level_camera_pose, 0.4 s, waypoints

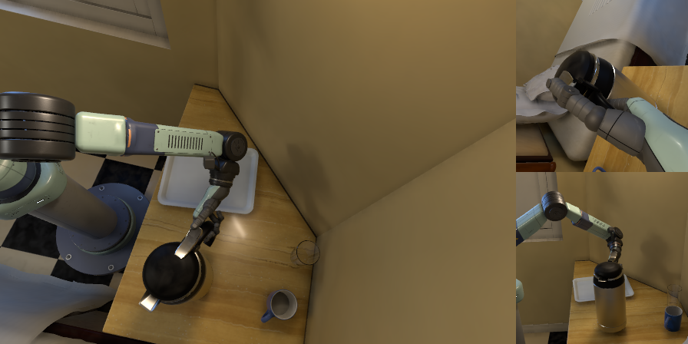R -16 716 116, 44 20 -88, -84 44 -32, 0, tips 114 45 63, 24 56 94, 7 43 81, -25 130 111, -22 37 53. Camera 983, 10 92 39, 99 -11 0
R496679279544520412416544468000t500500500i500500500m500500500r500500500l500500500

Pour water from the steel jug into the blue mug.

R496685279543519412415540467000t484523508i498495497m501496495r509506495l498500502
